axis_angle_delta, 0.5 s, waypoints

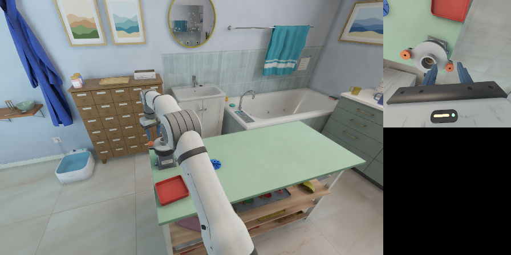R 746 179 1075, 3 3 -100, -48 88 1, 47. Camera 11 132 1598, 81 -18 -55, -21 -98 0

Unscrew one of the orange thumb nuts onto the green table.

position: 2.1 2.3 -1.2; rotation: -0.49 0.76 0.42 2.4
